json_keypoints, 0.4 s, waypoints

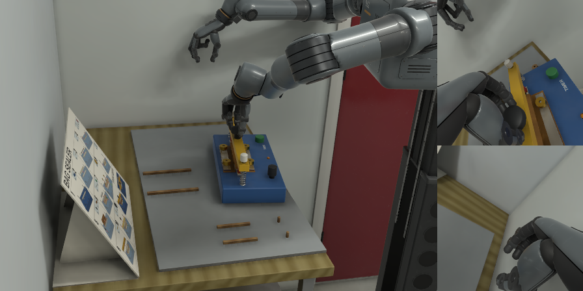R 559 -401 282, 0 0 -100, 100 -1 0, 34, tips 16 22 124, 26 72 125, 6 72 125, -13 40 67. L 463 -76 166, 0 1 -100, -30 95 0, 36, tips 16 -20 124, 26 -72 125, 6 -71 124, -13 -40 67. Base. Camera 591 1430 840, -4 -90 -44, -100 3 3
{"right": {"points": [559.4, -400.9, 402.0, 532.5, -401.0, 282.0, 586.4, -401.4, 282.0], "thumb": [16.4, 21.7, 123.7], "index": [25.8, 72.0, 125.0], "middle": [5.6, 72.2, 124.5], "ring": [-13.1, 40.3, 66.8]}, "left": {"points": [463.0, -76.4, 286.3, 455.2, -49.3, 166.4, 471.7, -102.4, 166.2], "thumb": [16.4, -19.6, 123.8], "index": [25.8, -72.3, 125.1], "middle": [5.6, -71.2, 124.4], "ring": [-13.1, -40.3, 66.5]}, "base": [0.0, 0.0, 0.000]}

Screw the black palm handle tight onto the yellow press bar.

{"right": {"points": [559.9, -399.6, 401.8, 532.3, -400.2, 281.9, 587.3, -400.1, 281.8], "thumb": [16.4, 21.9, 123.7], "index": [25.4, 72.8, 125.0], "middle": [5.6, 71.8, 124.5], "ring": [-13.1, 40.3, 66.9]}, "left": {"points": [465.1, -74.8, 286.3, 467.0, -55.3, 166.5, 464.1, -92.5, 166.1], "thumb": [18.9, -49.4, 114.6], "index": [24.9, -56.6, 120.9], "middle": [5.6, -58.3, 120.3], "ring": [-13.1, -40.3, 62.5]}}
